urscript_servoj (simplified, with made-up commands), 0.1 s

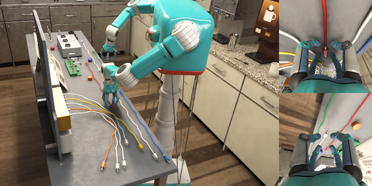R joints 49 67 -76 114 54 -73 66, 400 -354 132, 16 -17 -97, 99 -2 17, 37, tips 0 -25 123, 26 0 123, 0 25 123, -25 0 123. L joints 50 5 -77 66 52 -89 139, 355 44 17, -9 23 -97, -41 -90 -18, 36, tips 0 25 123, 26 0 123, 0 -25 123, -25 0 123. Torso joints 639. Base. Camera 307 1314 881, -8 -85 -52, -100 5 6
right: servoj([0.8519, 1.1694, -1.3180, 1.9813, 0.9411, -1.2792, 1.1567])
right: rq_move(180)
right: set_thumb([0.000, -0.025, 0.123])
right: set_index([0.026, 0.000, 0.123])
right: set_middle([0.000, 0.025, 0.123])
right: set_ring([-0.025, 0.000, 0.123])
left: servoj([0.8752, 0.0908, -1.3449, 1.1513, 0.9090, -1.5581, 2.4204])
left: rq_move(181)
left: set_thumb([0.000, 0.025, 0.123])
left: set_index([0.026, 0.000, 0.123])
left: set_middle([0.000, -0.025, 0.123])
left: set_ring([-0.025, 0.000, 0.123])
set_torso([0.639])
set_base([0.000, 0.000, 0.0000])

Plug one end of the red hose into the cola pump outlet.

right: servoj([0.8533, 1.1666, -1.3182, 1.9765, 0.9431, -1.2793, 1.1542])
right: set_thumb([0.000, -0.025, 0.124])
right: set_index([0.025, 0.000, 0.123])
left: servoj([0.8685, 0.0813, -1.3485, 1.1239, 0.9024, -1.5406, 2.4077])
left: set_middle([0.000, -0.026, 0.123])
left: set_ring([-0.026, 0.000, 0.123])
set_base([0.000, 0.000, -0.0002])
